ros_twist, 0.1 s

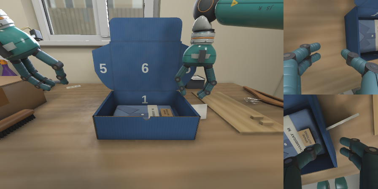R 548 -170 873, 0 0 -100, -26 -97 0, 36, tips 0 -27 146, 12 26 147, -12 26 147. L 524 263 914, 34 -29 -89, -15 -96 25, 41, tips 0 29 146, 12 -28 146, -12 -28 147. Base. Head 0 22. Camera 196 0 1007, 93 0 -38, 0 -100 0

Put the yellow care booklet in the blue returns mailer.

right_twist: {linear: {x: 0.043, y: -0.061, z: -0.023}, angular: {x: 0.00, y: -0.01, z: -1.90}}
right_gripper: {position: 0.036}
right_thumb: {thumb_x: 0.000, thumb_y: 0.000, thumb_z: 0.000}
right_index: {index_x: 0.000, index_y: 0.000, index_z: 0.000}
right_middle: {middle_x: 0.000, middle_y: 0.000, middle_z: 0.000}
left_twist: {linear: {x: 0.000, y: 0.000, z: 0.000}, angular: {x: 0.00, y: 0.00, z: 0.00}}
left_gripper: {position: 0.041}
left_thumb: {thumb_x: 0.000, thumb_y: 0.000, thumb_z: 0.000}
left_index: {index_x: 0.000, index_y: 0.000, index_z: 0.000}
left_middle: {middle_x: 0.000, middle_y: 0.000, middle_z: 0.000}
cmd_vel: {linear: {x: 0.000, y: 0.000}, angular: {z: 0.00}}
head: {pan: 0.00, tilt: 0.00}
